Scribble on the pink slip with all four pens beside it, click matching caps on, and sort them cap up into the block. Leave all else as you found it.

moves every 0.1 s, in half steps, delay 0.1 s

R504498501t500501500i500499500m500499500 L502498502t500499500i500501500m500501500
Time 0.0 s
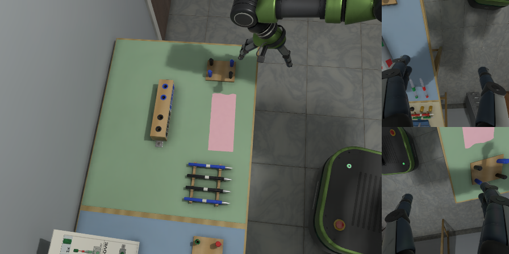C570 R536757393500600500404500529126t500425646i512574647m488574647e598670379 L521757193500600500596500471126t500575645i512426647m488426647e581681233

R501500506505508503500t500509500i500491500m500491500 L494496513500506502500t500491500i500509500m500509500
R495504515514522510500t500512500i500488500m500488500 L479496532499516504500t500488500i500512500m500512500
R492506526523540516500t500511500i500489500m500489500 L466492561499528506500t500489500i500511500m500511500
R490508536530556521500t500510499i500490499m500490499 L459490589501538506500t500489500i500511500m500511500
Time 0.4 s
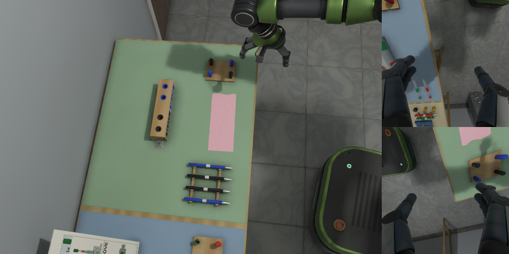C570 R535757395498600504406496535111t500435646i512563647m488563647e599671379 L519757196499600500594501467112t500565646i512436647m488436647e581681234

R495504540533568525500t500511500i500489500m500489500 L459486611501546504500t500489500i500511500m500511500
R499500539533576527500t500511500i500489500m500489500 L462484627502550502500t500489500i500511500m500511500
R508494535529582527500t500512500i500488500m500488500 L468482638502552502500t500489500i500511500m500511500
R515488530525586528500t500511500i500489500m500489500 L474480641502554500500t500489500i500511500m500511500
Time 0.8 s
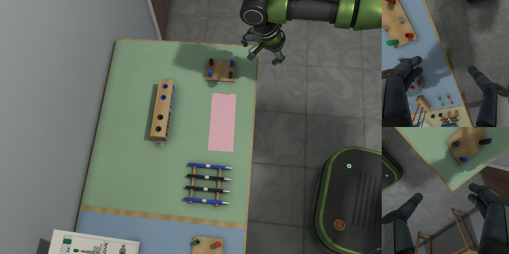C570 R534758402490596528432473568082t500450646i512549647m488549647e609681377 L511754217497600501581503441083t500551646i512450647m488450647e582685245

R524482522521588529500t500511500i500489500m500489500 L483482645502556500500t500489500i500511500m500511500
R533480514515590528500t500511500i500488500m500488500 L488480646502556500500t500489500i500511500m500511500
R540476505509590527500t500512500i500488500m500488500 L496480647502556502500t500489500i500512500m500512500
R544474496503592526500t500512500i500488500m500488500 L502478646500556502500t500488500i500512500m500512500
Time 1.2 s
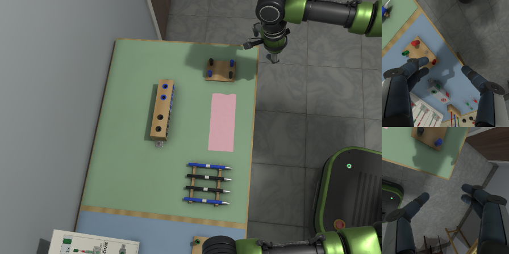C570 R538755405494591542478458588055t500463646i512535647m488535647e621689375 L508751241498600503558504419057t500537646i512464647m488464647e586688255

R547472488496592525500t500512500i500488500m500488500 L511478644500558500500t500488500i500512500m500512500
R551470479492592524500t500509500 L517476643500558500500t500487500i500513500m500513500
R551468469484590523500t500505499i500496499m500496499 L525476642500558500500i500509500m500509500
R553464458480588522500t500504500i500496500m500496500 L533476640498558500500t500495499i500504499m500504499
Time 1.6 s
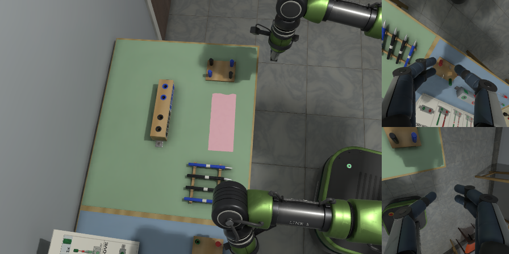C570 R546750402503592540531461587032t500475646i512524647m488524647e633695372 L510748264499600503528503404028t500523646i512478647m488478647e592691264

R552460450474586523500t500503499i500498499m500498499 L543474639498560500500t500495500i500504500m500504500
R551456442467586522500t500505498i500496499m500496499 L549474636498560500500t500496499i500503499m500503499
R546452439463580523500t500501500i500499500m500499500 L552474623498556500500t500494498i500505499m500505499
R542450438463574521500t500503500i500498500m500498500 L552476609498550498500t500498500i500501500m500501500
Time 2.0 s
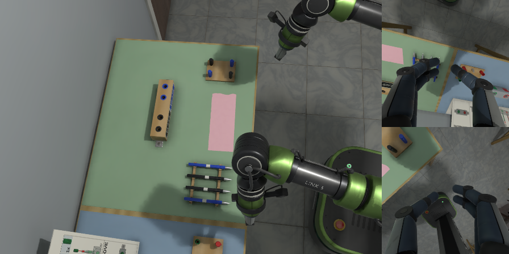C570 R554743393506598521573481566025t500479644i512521646m488521646e645699368 L518744286499600501495501400019t500518645i512482646m488482646e599693271

R533454443464562517500t500500501i500499501m500499501 L548478589498542498500t500497499i500503499m500503499
R526458451470548513500t500502500i500498500m500498500 L541482572498534500500t500502501i500499501m500499501
R516470465477532510500t500499500i500501500m500501500 L531488547498524500500i500501501m500501501
R511482480i500499500m500499500 L519494525500514500500i500500501m500500501
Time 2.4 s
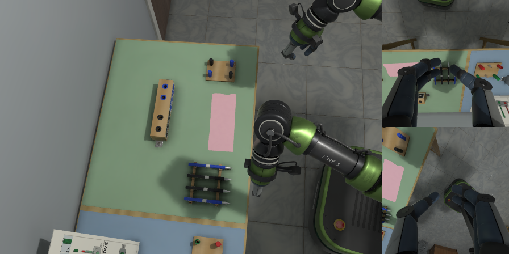C570 R558737385501600502590498543023t500480645i512520646m488520646e654701366 L525741299500600500474499403018t500517645i512482647m488482647e604695274

Ri500500501m500500501
R503498495498502500500
hold
hold
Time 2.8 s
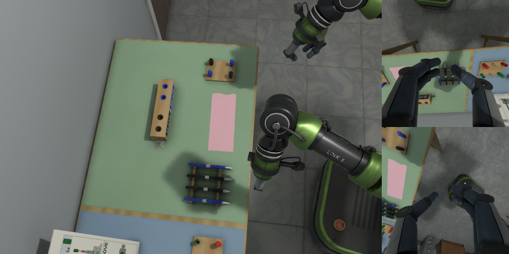C570 R558736383500600500592500540024t500479645i512520647m488520647e655701366 L526741301500600500472500404018t500518645i512483647m488483647e605695274

Ri500500499m500500499
R502498500
R504498499 L504498499
L504496499
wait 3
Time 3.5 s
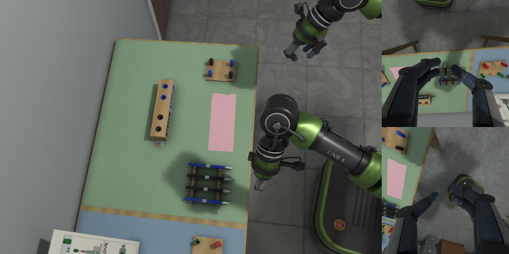C570 R559736383500600500592500540024t500479645i512520646m488520646e655701366 L526740301500600500472500404018t500518645i512483647m488483647e605695274

B501499501
B507495504
R502498500 B517488509
L498502502 B529480516
